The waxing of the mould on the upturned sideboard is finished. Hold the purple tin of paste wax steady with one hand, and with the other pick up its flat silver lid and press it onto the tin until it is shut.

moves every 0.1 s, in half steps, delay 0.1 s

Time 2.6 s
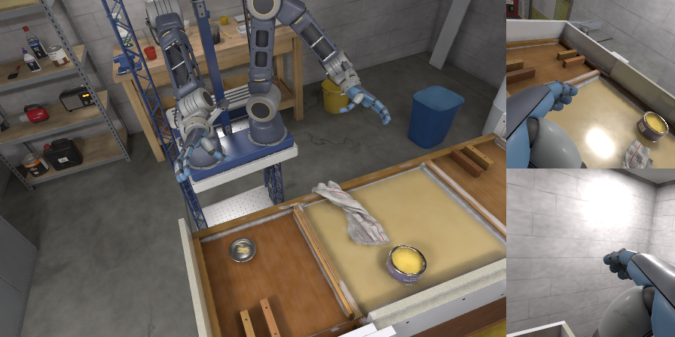C544 R461622379551555433449457426081t513469589i518610590m503611591r489611588e425573498 L568652454472542413405478520081t512531588i518390590m503390591r489389588e502573506

R514548523515504521500 L533546410495520492500
R514548523514504523500 L533546410497520493500
R515550521516504524500 L532546409497520493500
R515552521517502522500 L530546408497520493500
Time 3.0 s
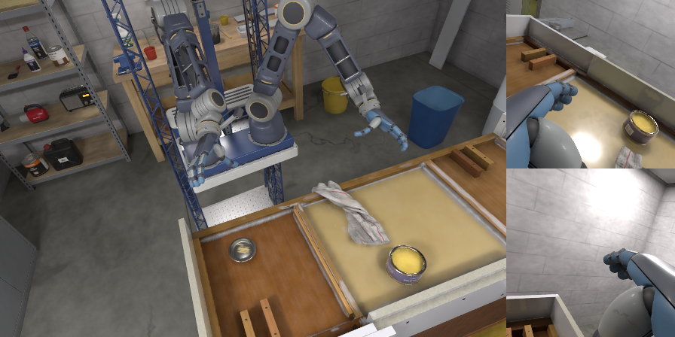C544 R465634384538571440455457422081t513469589i518610590m503611591r489611588e429573497 L577664432460541418408484537081t512531588i518390590m503390591r489389588e524580496

R513554520515502521500 L527546408495520492500
R513556520515504521500 L527546408495520492500e570560452
R514558519515504521500 L525548409497518493500
R514560519515502521500 L525548409497518493500
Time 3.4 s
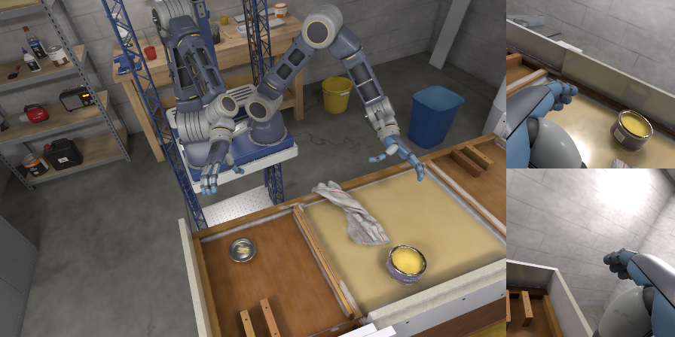C544 R468647388523582448460460418081t513469589i518610590m503611591r489611588e431572491 L583674412449541424415490552081t512531588i518390590m503390591r489389588e541591484

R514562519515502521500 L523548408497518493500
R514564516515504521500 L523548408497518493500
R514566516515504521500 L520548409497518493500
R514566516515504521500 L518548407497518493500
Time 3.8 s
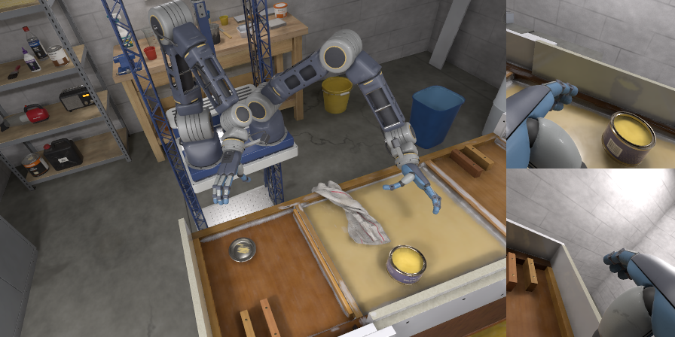C544 R470659392510589456464462415081t513469589i518610590m503611591r489611588e434572477 L588684394442542430422494562081t512531588i518390590m503390591r489389588e552607473

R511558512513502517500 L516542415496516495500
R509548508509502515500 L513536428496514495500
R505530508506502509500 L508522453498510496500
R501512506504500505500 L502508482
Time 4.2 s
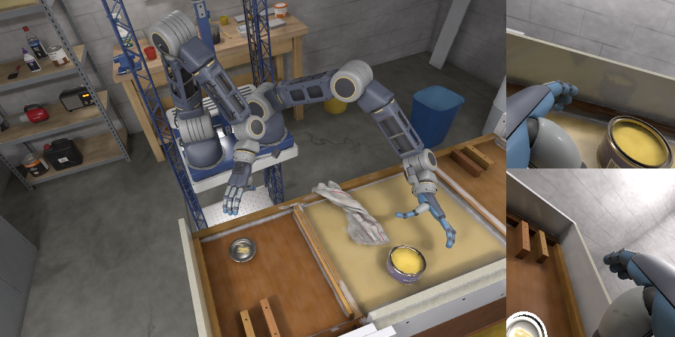C544 R473674395495594466467466412081t513469589i518610590m503611591r489611588e438575460 L592695373434543438431499573081t512531588i518390590m503390591r489389588e558625462

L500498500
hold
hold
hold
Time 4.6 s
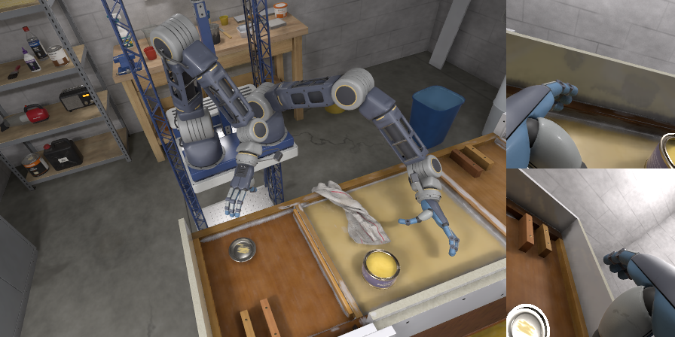C544 R473676395493594468468467411081t513469589i518610590m503611591r489611588e439576458 L592697371433544440433500574081t512531588i518390590m503390591r489389588e558628460

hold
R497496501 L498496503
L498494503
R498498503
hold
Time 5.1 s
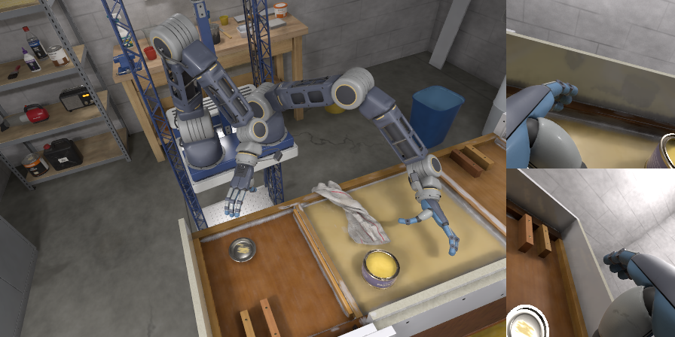C544 R473675395493594468468467411081t513469589i518610590m503611591r489611588e439576458 L592696371433544439433500574081t512531588i518390590m503390591r489389588e558628460

hold
R496510495501500498500 L479498499
R493524489505500496500 L457496497
R487542480509500496500 L431496494
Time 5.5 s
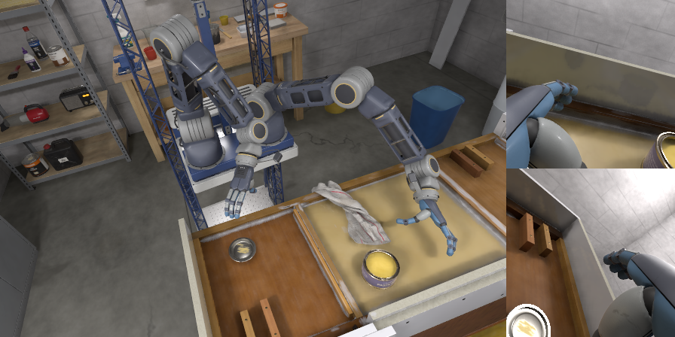C544 R473677394493595468468468411081t513469589i518610590m503611591r489611588e439576457 L590696371433544439433500574081t512531588i518390590m503390591r489389588e558627460

R484556473512500496500 L414502490
R484566469516498494500 L411516479
R483568468519498493500 L418528472
R485566471521500492500e486534429 L434534470500500500500
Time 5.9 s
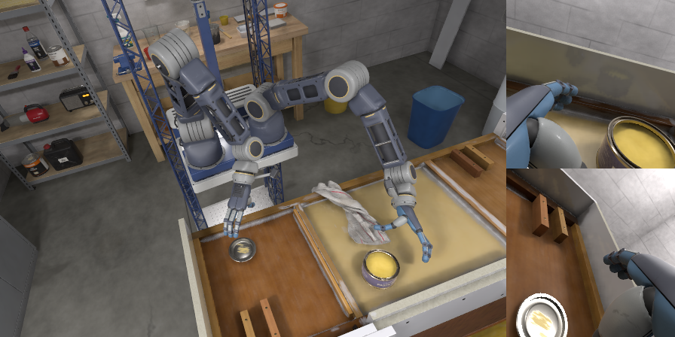C544 R471688389496597477467477408081t513469589i518610590m503611591r489611588e439581446 L575698368434544439432500574081t512531588i518390590m503390591r489389588e553621459

R488562478521500492500 L453534473
R492550486520498491500 L468526480
R495536492516498494500 L480518487
R497518498508500495500 L489508495
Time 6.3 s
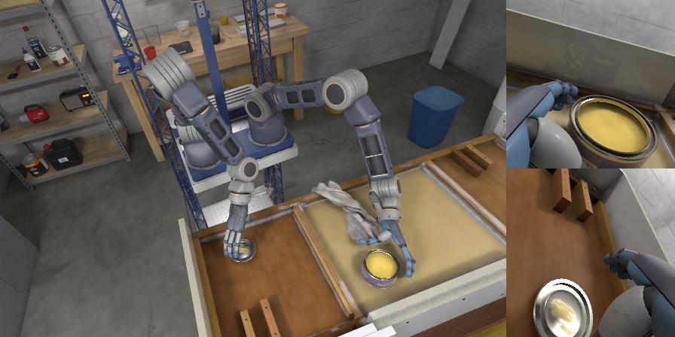C544 R468702385502600492467493406081t513469589i518610590m503611591r489611588e436587433 L564705362434544439432500574081t512531588i518390590m503390591r489389588e551624454

hold
R499498502500500500500 L499498502
hold
R499498502
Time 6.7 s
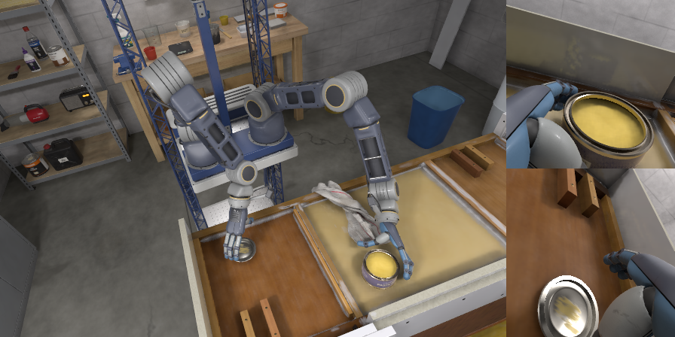C544 R468704384504600496467498406081t513469589i518610590m503611591r489611588e435588431 L562706361434544439432500574081t512531588i518390590m503390591r489389588e551625453

Lt501499502i502501501
Lt501496504i501501501
Lt501496504i501502502
Lt501497503i501502501
Lt501496503i502502501
Lt501495503i502502501
Lt501495503i502502501
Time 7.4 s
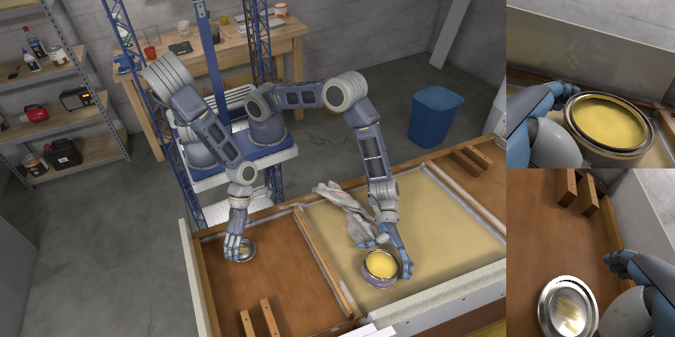C544 R468704384504600496467497406081t513469589i518610590m503611591r489611588e435588431 L562706361434544439432500574081t514527593i520392592m503390591r489389588e551625453

Lt501495503i501502501
Lt502495503i501502501
Lt502495503i501502501
Lt502495503i501502501
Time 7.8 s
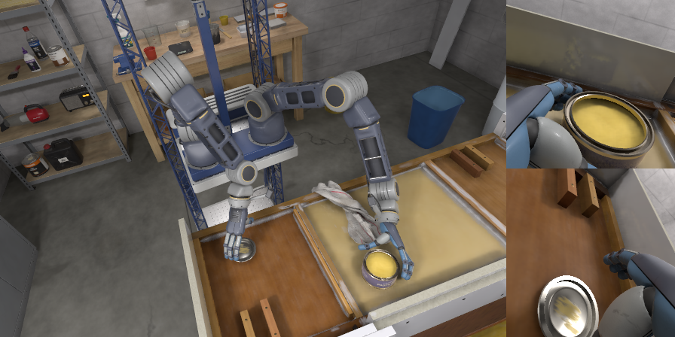C544 R468704384504600496467497406081t513469589i518610590m503611591r489611588e435588431 L562706361434544439432500574081t515521597i522395593m503390591r489389588e551625453

Lt502495503i501502501
Lt502495503i501502501
R499500502 Lt502495502i501502501
R498508499506500499500 Lt502495502i501503501
R498516499512500496500 Lt502495502i501503501
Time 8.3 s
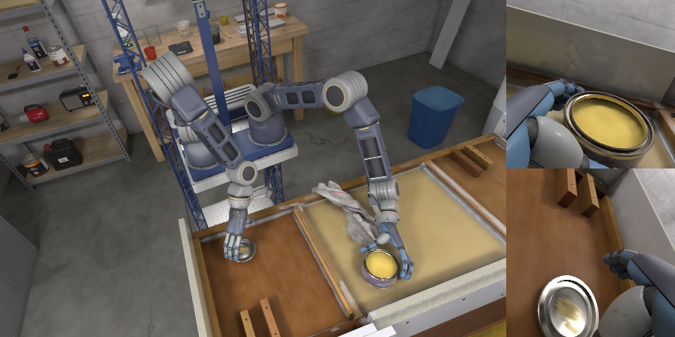C544 R468704384504600496467497406081t513469589i518610590m503611591r489611588e435589431 L562706361434544439432500574081t518514601i523397594m503390591r489389588e551625453

R498526499512500496500 Lt502495502
R498532499511498498500 Lt502495502i501503501
R498530499508498498500 Lt501494502
R497520501504500498500 Lt501494502i501503501
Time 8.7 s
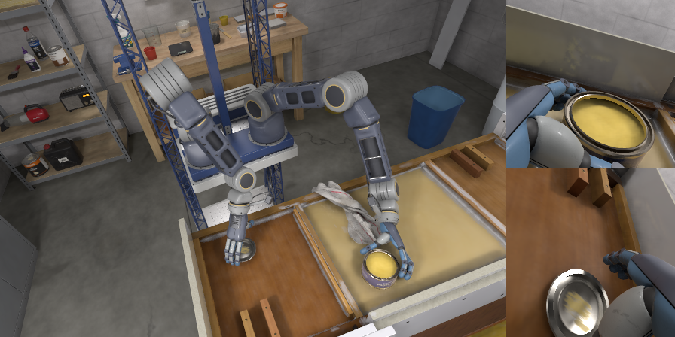C544 R468710384506600505468506406081t513469589i518610590m503611591r489611588e434592427 L562706361434544439432500574081t521508603i524401595m503390591r489389588e551625453

R499510502 Lt501495501
Lt501495501i501503501
Lt501495501
hold
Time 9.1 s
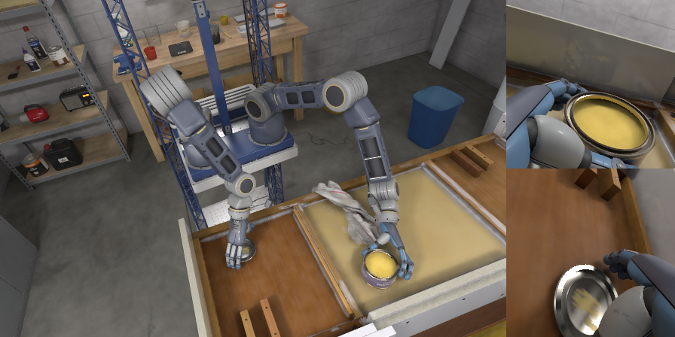C544 R468713384507600506468508406081t513469589i518610590m503611591r489611588e434594424 L562706361434544439432500574081t522503605i525402596m503390591r489389588e551625453

Rt502503503i502498502m500499502r498499502 Lt502497501
Rt503506506r499499502
Rt503510508i501495503m500496502r499495503
Rt502506505i501495503m499495502r498495503 Lt500497500
Rt500511507i503496503m497498502r497495503
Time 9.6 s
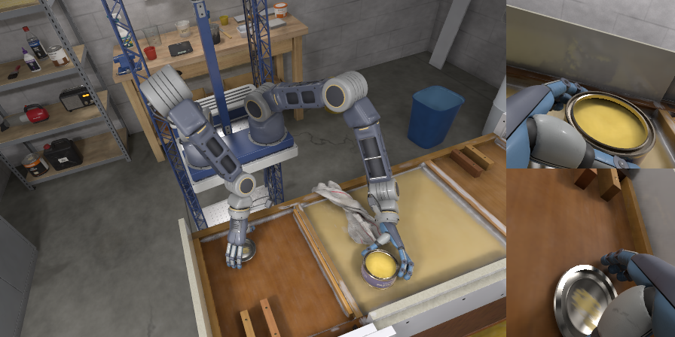C544 R468713384507600506468508406081t516476596i519606593m503608593r488608590e434594424 L562706361434544439432500574081t522502605i526402596m503390591r489389588e551625453

Rt498512506i503495503m499495502r497495503
Rt496512506i503495503m501495502r497495503
Rt496513505i503495503m502495502r497495502
Rt497513504i503495502m502498502r498495502
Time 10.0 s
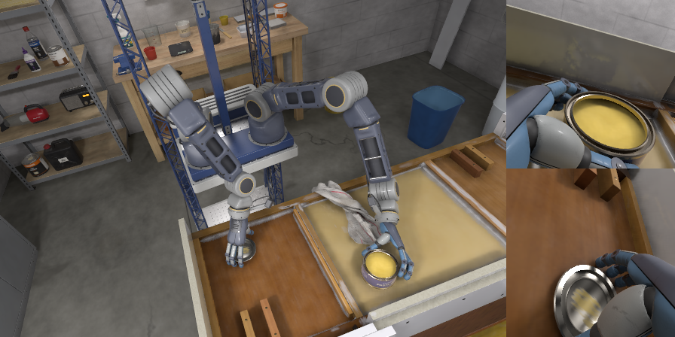C544 R468713384507600506468508406081t513489603i523600596m502603595r484602594e434594424 L562706361434544439432500574081t522502605i526402596m503390591r489389588e551625453

Rt495514503i502495502r499495502
Rt495514502i501495502m500497502r500495502
Rt494514501i500495502m500496502r501495502
Rt494514501i500495502r501495502
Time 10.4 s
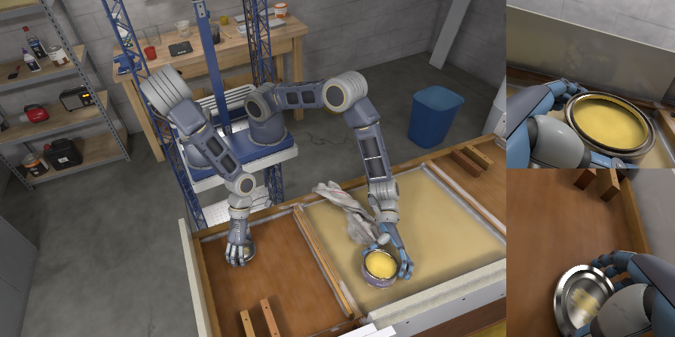C544 R468712384507600506468508406081t508502606i525595599m503602596r483595596e434593424 L562706361434544439432500574081t522502605i526402596m503390591r489389588e551625453

Rt499505501i500497501r500498501
R498500503t503501501i500499501m500499501r500497501
Rr500498500
R498500503t504502501
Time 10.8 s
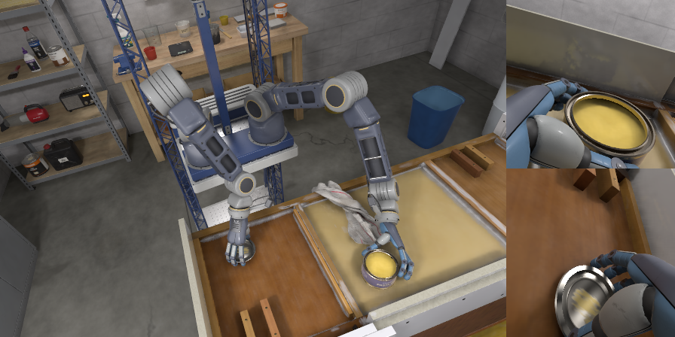C544 R468712384507600506468508406081t507503606i526595599m503601597r483594597e434593425 L562706361434544439432500574081t522502605i526402596m503390591r489389588e551625453

Rt504502501i499498500m499500500r501500500
R499498502
hold
Rt498503500
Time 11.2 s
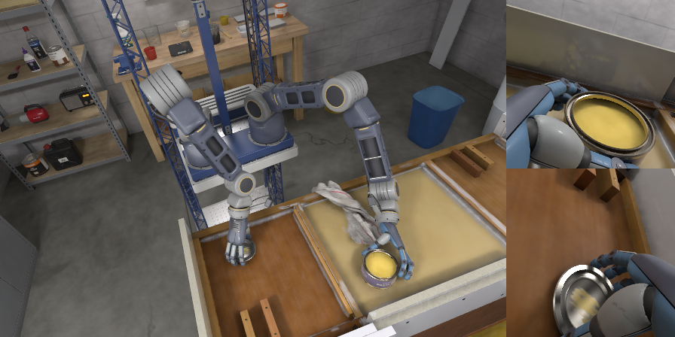C544 R468712384507600506468508406081t510502606i525594599m502601597r483594597e434593425 L562706361434544439432500574081t522502605i526402596m503390591r489389588e551625453

R499498502
R499494502t497503500
R499492502
R499484502t498503500r500499500
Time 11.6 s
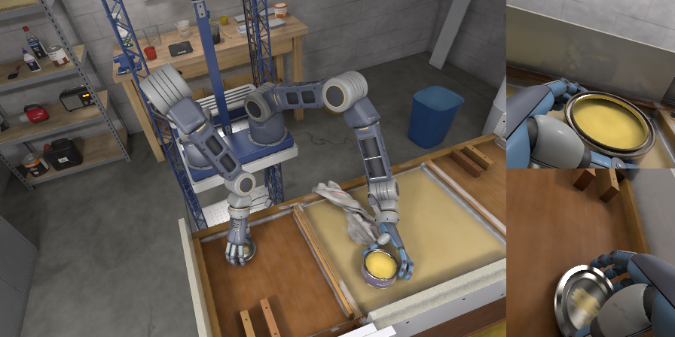C544 R468712384507600506468508406081t508502606i525594599m502601597r483594597e434593425 L562706361434544439432500574081t522502605i526402596m503390591r489389588e551625453

R499474502t499503501
R499468502
R499472502
R499482502
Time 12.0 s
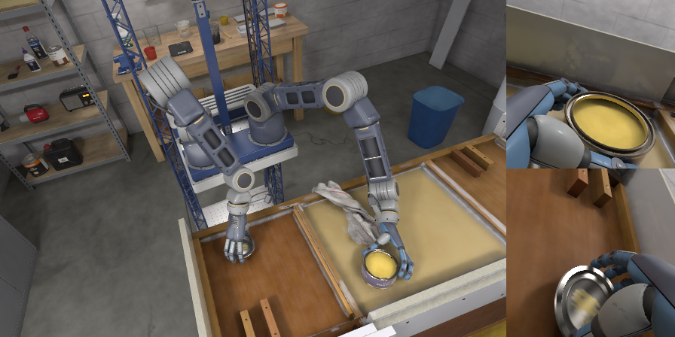C544 R468707384507600506468508406081t506502606i525594599m502601597r483594596e434590429 L562706361434544439432500574081t522502605i526402596m503390591r489389588e551625453

hold
hold
hold
R510472499497496501500
R525446497492492502500
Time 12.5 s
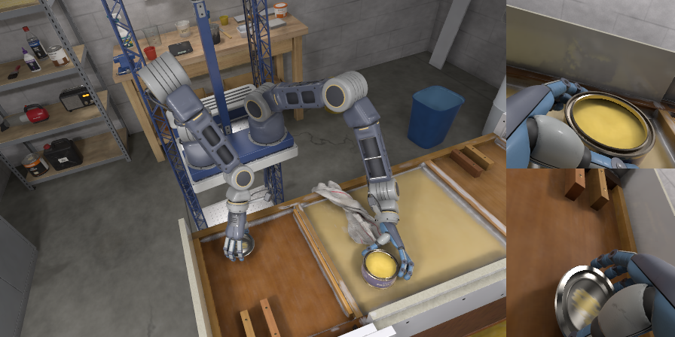C544 R468705384507600506468508406081t506503606i525594599m502601597r483594596e434588431 L562706361434544439432500574081t522502605i526402596m503390591r489389588e551625453

R553436491485486505500
R578442485477480507500e524494515
R594452482475474506500
R598462479476472504500
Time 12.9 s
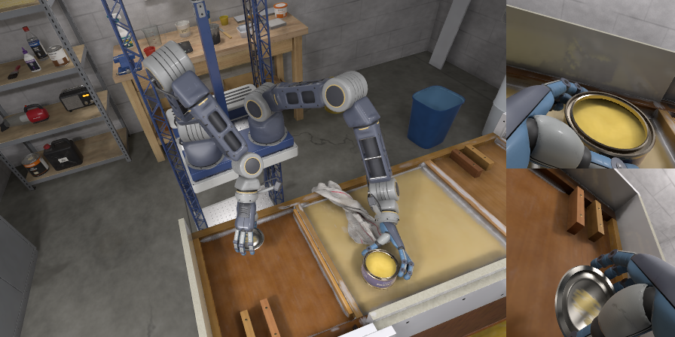C544 R479694381504600496477497403081t506503606i525594599m502601597r483594596e437585437 L562706361434544439432500574081t522502605i526402596m503390591r489389588e551625453

R602470477480472502500
R604476478481470500500
R605482477487470499500
R605486477493470500500
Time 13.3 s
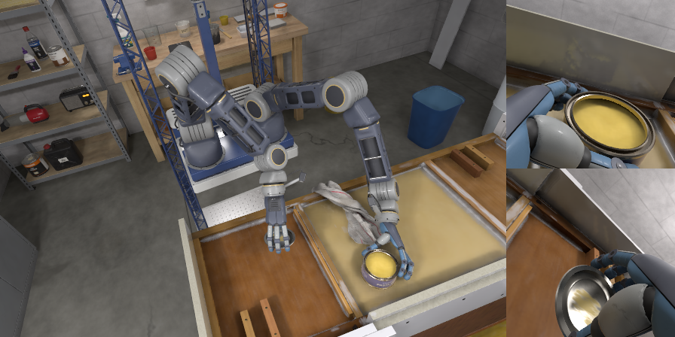C544 R498688376504599483496483401081t506503606i525594599m502601597r483594596e445588434 L562706361434544439432500574081t522502605i526402596m503390591r489389588e551625453

R603490475498470499500e528536463
R604492474503468499500
R604496471509468501500
R606500475512468503500
